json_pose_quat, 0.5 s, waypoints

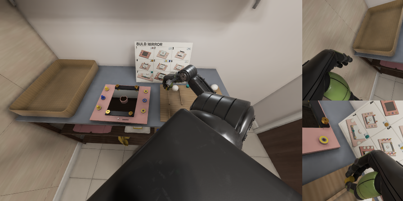R 335 -459 95, 0 0 -100, 98 -19 0, 6, tips 15 37 124, 24 58 125, 6 58 125, -10 42 56, -22 42 51. L 441 273 450, 0 0 -100, -100 0 0, 96, tips 15 12 123, 21 -106 124, 4 -106 125, -13 -107 122, -28 -104 102. Base. Head -44 55. Camera 73 -50 620, 41 -40 -82, -69 -72 0
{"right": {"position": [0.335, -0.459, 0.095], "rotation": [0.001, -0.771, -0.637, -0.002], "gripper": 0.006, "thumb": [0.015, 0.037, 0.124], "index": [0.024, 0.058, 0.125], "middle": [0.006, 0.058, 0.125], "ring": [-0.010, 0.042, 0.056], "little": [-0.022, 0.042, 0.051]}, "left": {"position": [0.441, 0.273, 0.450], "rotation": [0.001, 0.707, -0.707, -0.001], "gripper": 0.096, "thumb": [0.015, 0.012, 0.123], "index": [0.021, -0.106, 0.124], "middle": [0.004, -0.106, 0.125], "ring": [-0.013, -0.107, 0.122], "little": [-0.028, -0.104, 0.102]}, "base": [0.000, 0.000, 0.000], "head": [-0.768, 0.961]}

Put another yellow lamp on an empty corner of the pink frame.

{"right": {"position": [0.437, -0.393, 0.082], "rotation": [0.001, -0.768, -0.640, -0.001], "gripper": 0.000, "thumb": [0.017, 0.052, 0.119], "index": [0.021, 0.049, 0.122], "middle": [0.006, 0.051, 0.121], "ring": [-0.010, 0.043, 0.056]}, "left": {"position": [0.442, 0.273, 0.450]}, "head": [-0.765, 0.961]}
